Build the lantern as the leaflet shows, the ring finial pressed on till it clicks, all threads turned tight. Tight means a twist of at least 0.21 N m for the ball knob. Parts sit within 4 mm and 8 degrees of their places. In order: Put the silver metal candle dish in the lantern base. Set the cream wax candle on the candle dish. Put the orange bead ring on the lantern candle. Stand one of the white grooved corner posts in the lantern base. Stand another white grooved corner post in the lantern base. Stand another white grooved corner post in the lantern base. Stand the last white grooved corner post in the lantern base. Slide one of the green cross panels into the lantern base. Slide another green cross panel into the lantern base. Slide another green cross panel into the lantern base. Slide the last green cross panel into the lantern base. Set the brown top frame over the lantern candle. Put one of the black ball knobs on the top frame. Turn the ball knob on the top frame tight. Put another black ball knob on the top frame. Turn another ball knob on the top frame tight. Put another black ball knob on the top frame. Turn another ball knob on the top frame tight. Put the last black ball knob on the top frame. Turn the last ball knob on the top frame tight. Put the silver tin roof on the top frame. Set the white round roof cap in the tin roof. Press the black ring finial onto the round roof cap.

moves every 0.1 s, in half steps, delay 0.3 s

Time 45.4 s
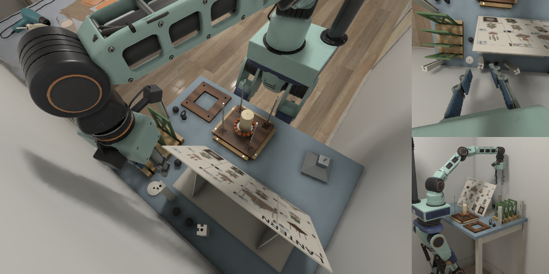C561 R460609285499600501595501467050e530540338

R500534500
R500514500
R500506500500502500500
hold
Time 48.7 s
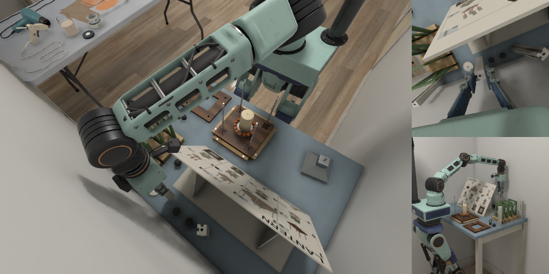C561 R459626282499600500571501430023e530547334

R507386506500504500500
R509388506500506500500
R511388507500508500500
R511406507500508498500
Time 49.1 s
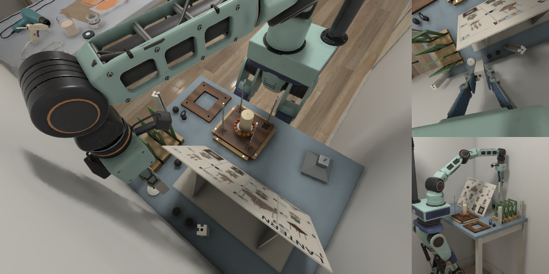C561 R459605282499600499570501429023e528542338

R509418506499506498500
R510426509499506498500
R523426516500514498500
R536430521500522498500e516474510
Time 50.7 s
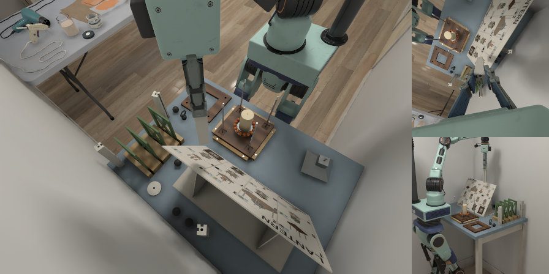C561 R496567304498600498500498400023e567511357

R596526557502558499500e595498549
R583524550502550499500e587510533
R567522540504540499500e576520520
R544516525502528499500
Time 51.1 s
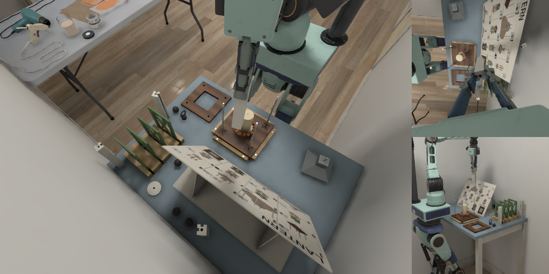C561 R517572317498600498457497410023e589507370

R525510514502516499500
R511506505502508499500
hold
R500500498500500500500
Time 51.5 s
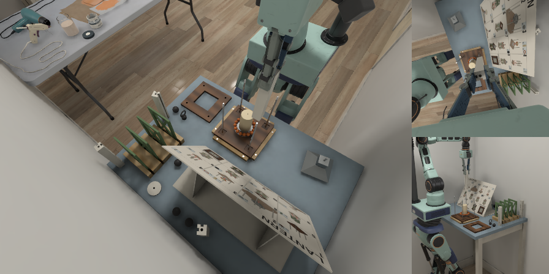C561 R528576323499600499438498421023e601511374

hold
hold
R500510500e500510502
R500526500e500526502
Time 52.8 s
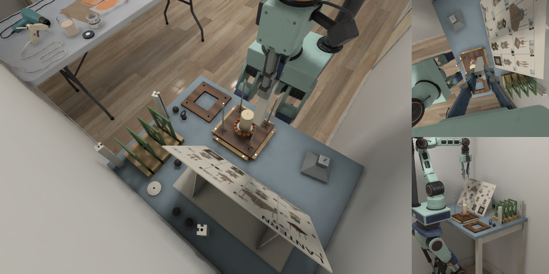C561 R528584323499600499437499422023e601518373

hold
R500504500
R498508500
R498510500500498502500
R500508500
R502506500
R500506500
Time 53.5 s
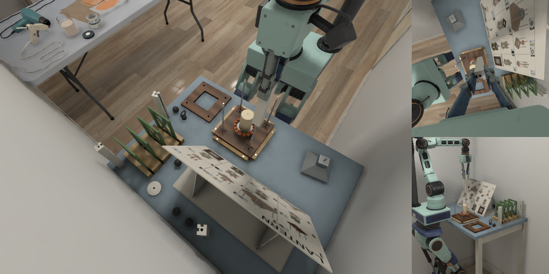C561 R528585323499600499437499422023e601519373

R500506500
R500506500
hold
hold
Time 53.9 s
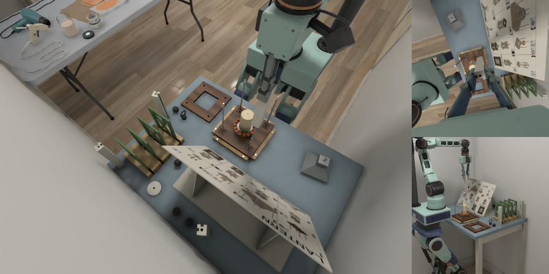C561 R528587323498600499438498422023e602519373

hold
R500516500
R500534500
R500560500
R500580500
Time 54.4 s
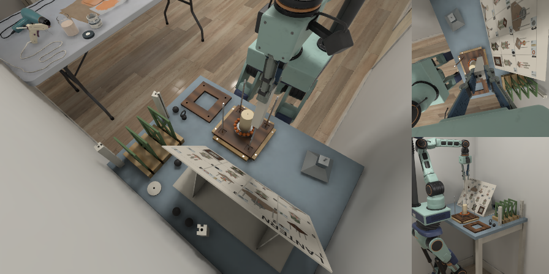C561 R528587323498600499438498422023e602519373

R500590500
R500590500
R500590500
R500588500
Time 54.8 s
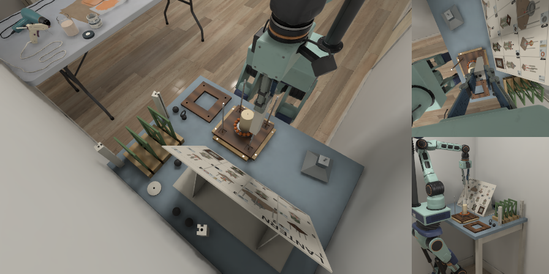C561 R528602323499600499438499422023e603521369

R500580500498500501500
R502566500495502503500
R502542500495500503500
R502524500495500503500
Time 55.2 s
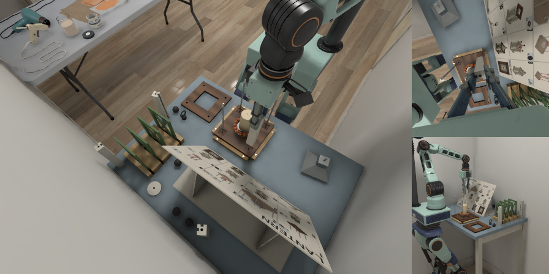C561 R528622323499600499438499422023e601524363

R500514500496500501500
R500508500
R500504502
R499504506498500500500
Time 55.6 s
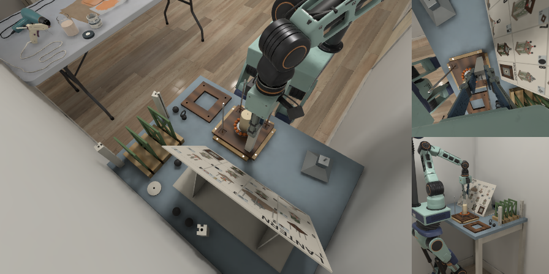C561 R528631323497600497437496422023e601525362

R498504508503500497500e494504490
R498502508505500495500
R498504508508500500500
R495504505505500503500
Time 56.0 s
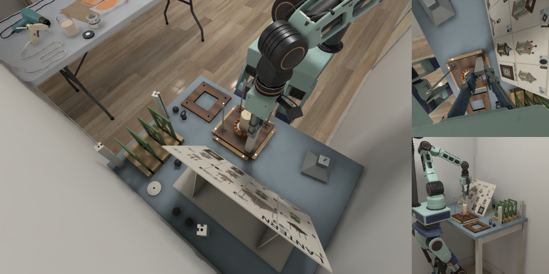C561 R528631324498600496438496422023e600525362

R498506501
R501510496501500502500
hold
hold
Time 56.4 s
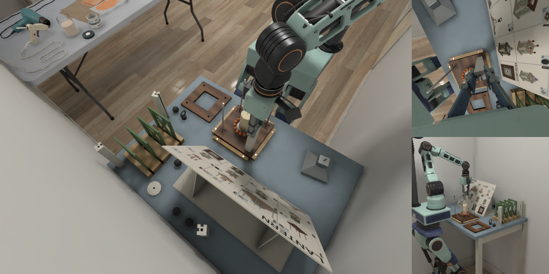C561 R528631324499600499438499422023e600526360

hold
hold
R500500498500500498517
hold
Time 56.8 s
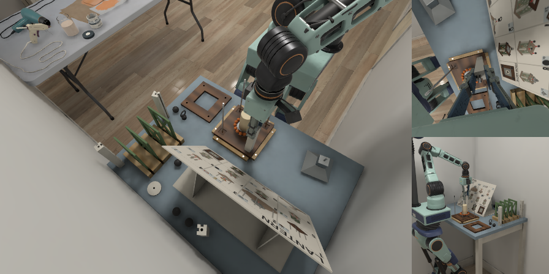C561 R528632323498600500438498422023e601527360

R498500500
hold
hold
hold
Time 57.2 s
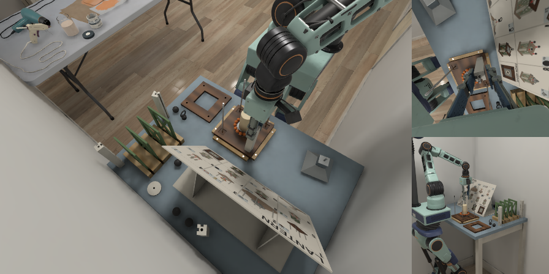C561 R528632323499600500438499422040e600527359

R500488502
R496472501
R486450505500496502500
R473434508501490502510
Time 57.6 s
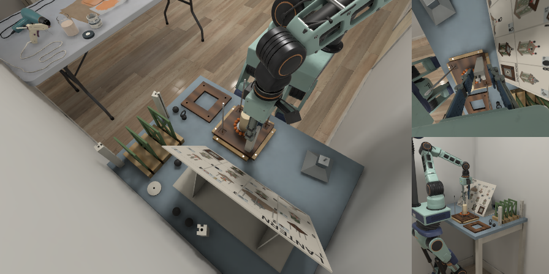C561 R528631323499600500438499422040e601526360

R450432513503482503500
R426440518503476503500e457478500
R405456521503468505500e438480492
R392474522503462507500
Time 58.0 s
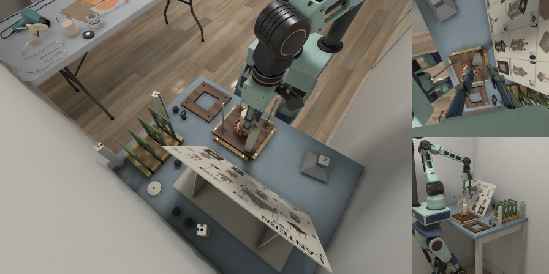C561 R522618325497600500444498417040e598522364

R384490520503460507500
R381498516502460509500
R383504510502460511500
R382508505502460511500e422508474
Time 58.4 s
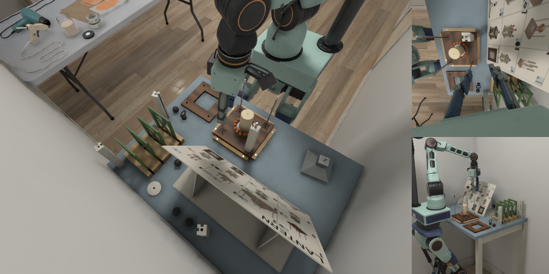C561 R499612330493600501468499405050e582517362

R381510499500458510500e420514473
R381512493500458510500
R382510487497460512500
R381510483497458512500
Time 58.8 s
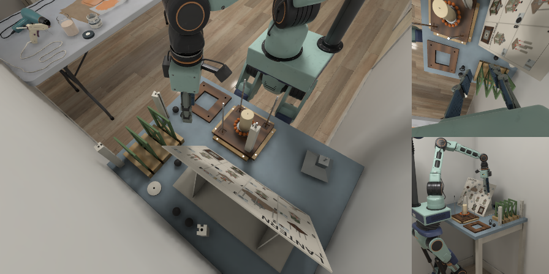C561 R473613332486599500498500400050e563519356

R382512477496458509500
R383512473496460509500
R386512467494460509500e412544492
R388512462493460511500
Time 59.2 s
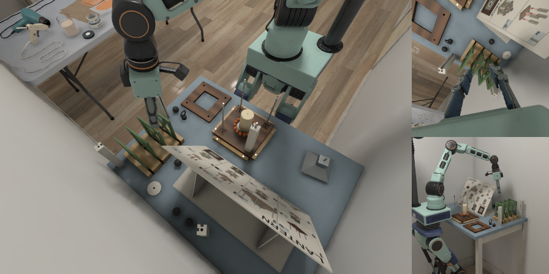C561 R447615329481598494530500404050e542524353

R391514458494460509500
R395516457494462509500
R413522461494470507500
R436526467494478507500
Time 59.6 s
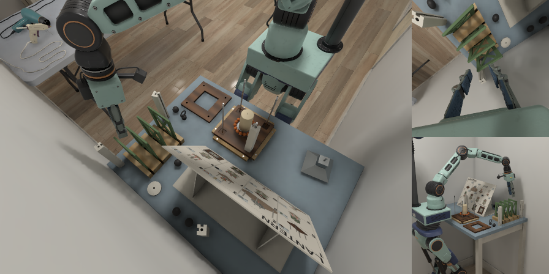C561 R425617322479597487554501416050e527533352

R462524477495486505500
R485518486495492503500
R496512493
hold
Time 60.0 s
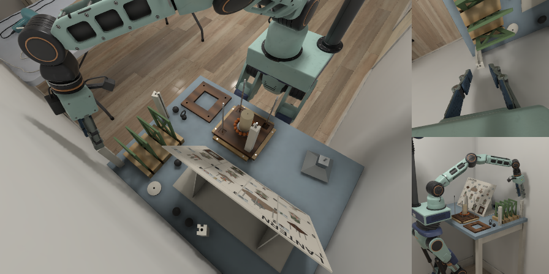C561 R407622315478596480571501429050e506548355

hold
hold
hold
hold
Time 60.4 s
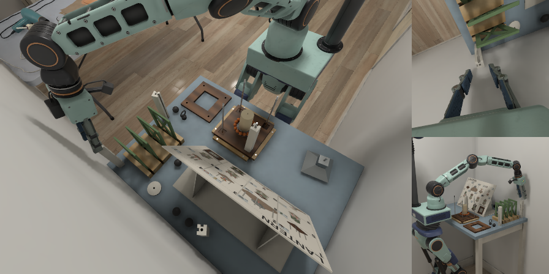C561 R407624314478595478572501430050e506548355

R500514498
R500530498
R502556500
R500572500
R500572500e496528483
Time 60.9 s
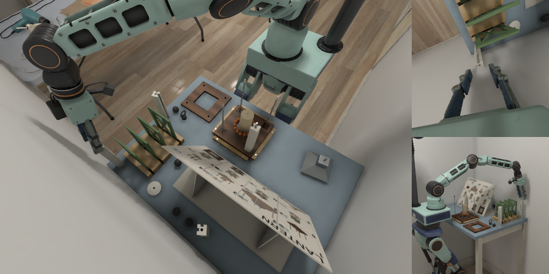C561 R407627314478595478571501430050e506549355

R500562500e496528483
R500540500502500500500e496518493
R500522500
hold
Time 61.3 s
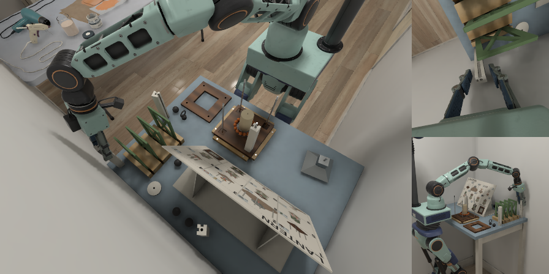C561 R407642314478595478572500430050e505554352

hold
R500500500
R500500500500500500462
hold
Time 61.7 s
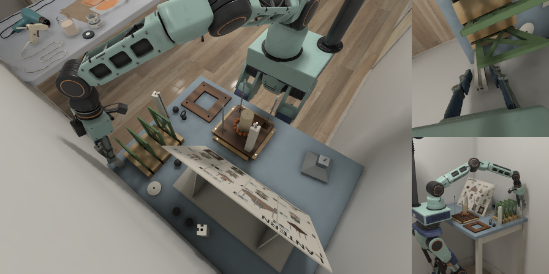C561 R407644314478595479571501430050e504556352

hold
hold
hold
hold
hold
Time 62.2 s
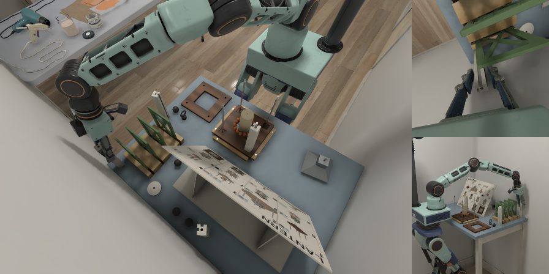C561 R407644314478595479571501430026e504556352

hold
hold
hold
R500486500
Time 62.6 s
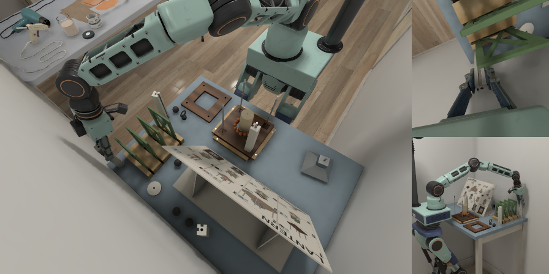C561 R407644314478595479571501430023e504556352

R502468500500502500500
R506440499
R511416498500504500500
R517394498500506500500
R523384497500508498500
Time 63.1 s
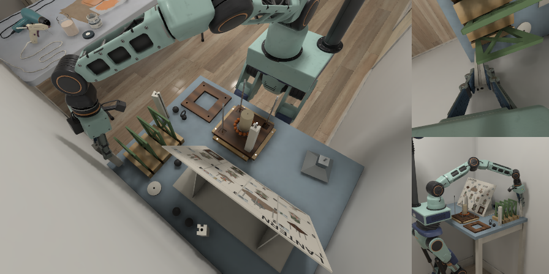C561 R407638314478595479571501429023e506552352

R530382495500512498500e534458504
R538390495500516500500e544456498
R557408493500522500500e561450496
R577428497500530498500e580448492
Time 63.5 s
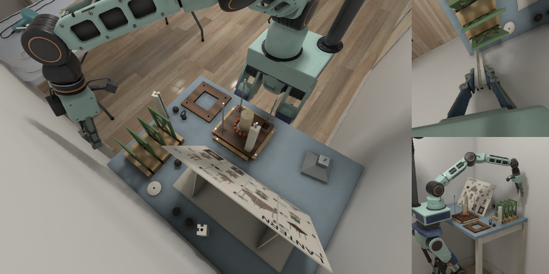C561 R412613313477595480566501425023e512542354

R595454497502538499500
R611472501502544499500
R621484508502548499500
R622486516502550499500
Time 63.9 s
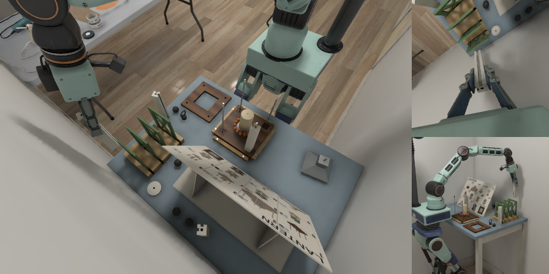C561 R428597312473595485548500412023e530530353

R620488524502550499500e614474504
R620488530502552499500e611482507
R617488537502552499500e605488516
R613488545502552499500e598494519
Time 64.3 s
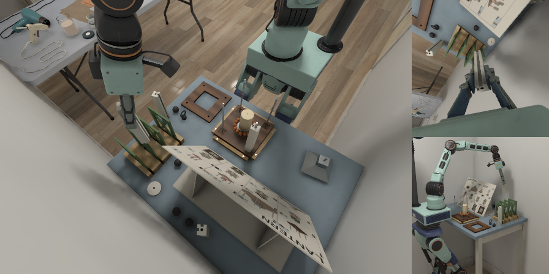C561 R454593315469595495513499401023e556521354

R611488553503550497500e596500520
R610486558503550497500e594508520
R602488563502550499500
R596492565502548499500
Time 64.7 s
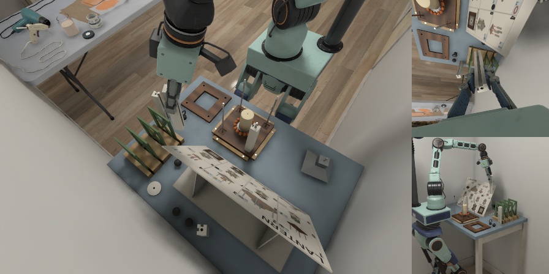C561 R479590325470595506475498403023e579519359

R581500558502540499500
R561508545504530499500
R536514529504518499500
R515516514502508499500
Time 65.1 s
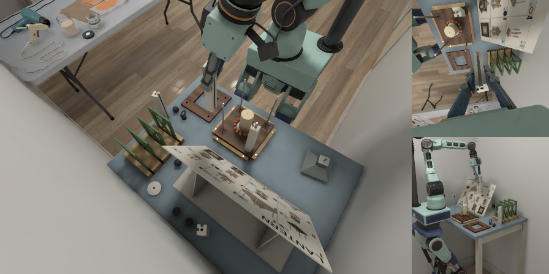C561 R498588336473595514447497415023e594521363

R505510505
hold
hold
R500500500
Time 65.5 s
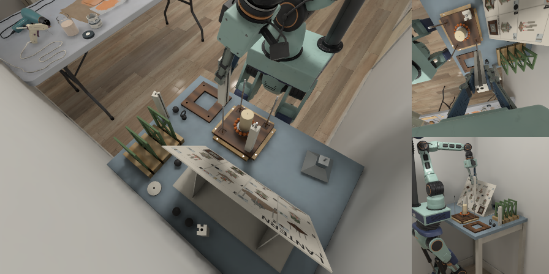C561 R505591342476595518438499422023e603524364

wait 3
R500504500
R500508502500502500500
R500508502
R500508500
R500508500
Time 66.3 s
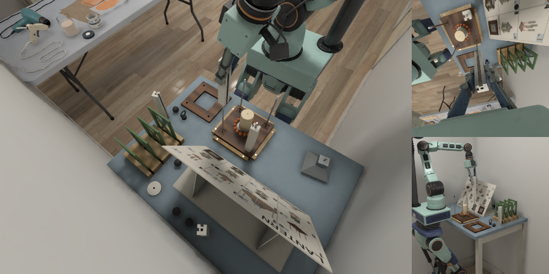C561 R505592342476595518438499422023e603525364

R500506500
R500506500
hold
R500502500
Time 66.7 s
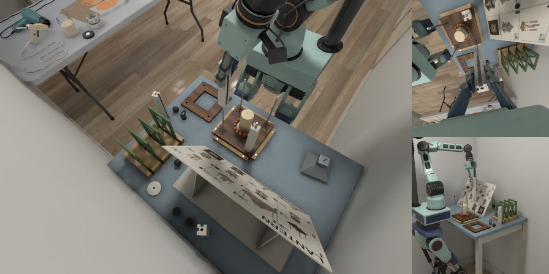C561 R505594342476595518437499422023e603525364

hold
hold
hold
R500516500
R500536500
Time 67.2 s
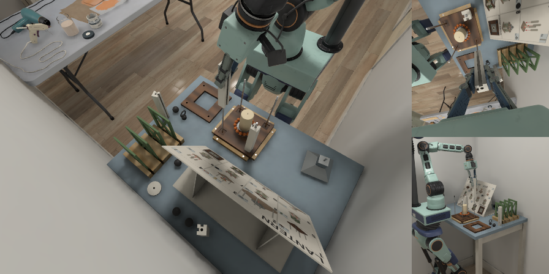C561 R505594342476595518437499422023e603525363

R500560500
R500580500
R500590502
R500590500
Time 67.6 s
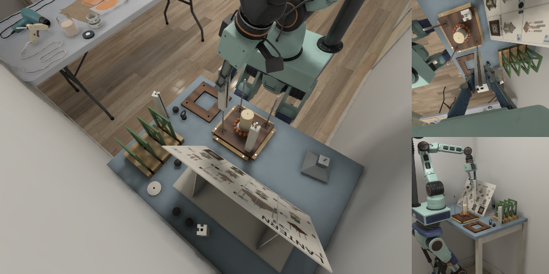C561 R505602342476595518437499422023e603526362

R502592500
R502588500
R500580502498500501500
R500566502495500503500
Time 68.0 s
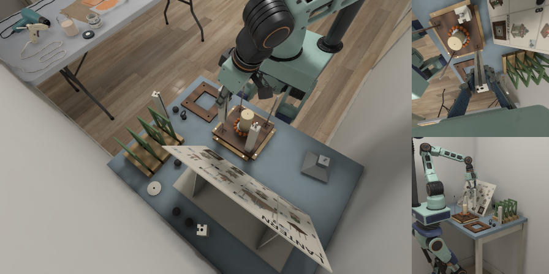C561 R505620342476595519437500422023e602529357

R498544501495500505500
R498522501497500505500
R498512500
R500510500499500504500
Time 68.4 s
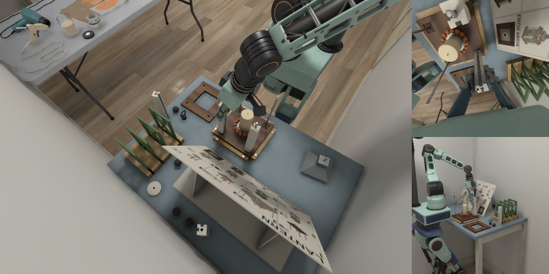C561 R505637342475595517437497422023e599532352

R502504499e515510497
R506504499501500502500e515512497
R508504500504500499500
R508504502505500495500
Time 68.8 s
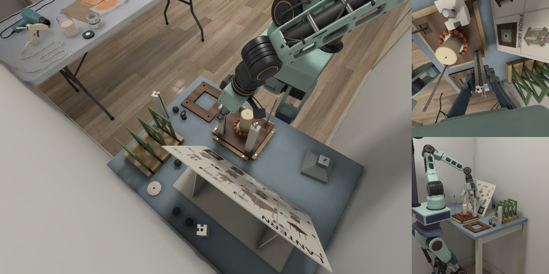C561 R505638342474595517437496422023e599534351

R510504500502500492500
R509504496497500493500
R505506497
R498508500499500498500
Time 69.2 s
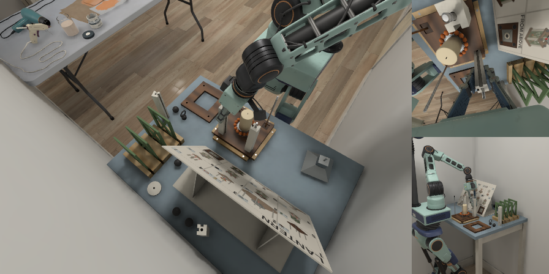C561 R505639342475595519437499422023e599534350

hold
R498502501
hold
hold
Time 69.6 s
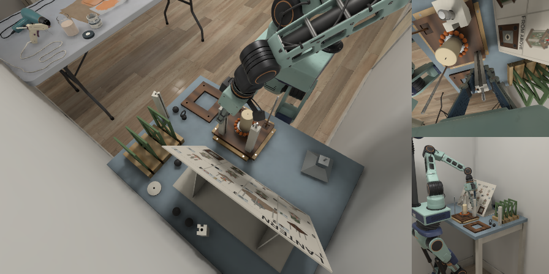C561 R505640342476595518437499422023e598534349

R500502500500500500517
hold
hold
hold
hold
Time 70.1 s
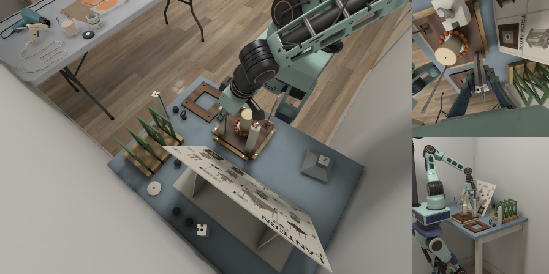C561 R505640342476595518437499422030e598534349

hold
R500488500
R500472500
R500446500
R499422498
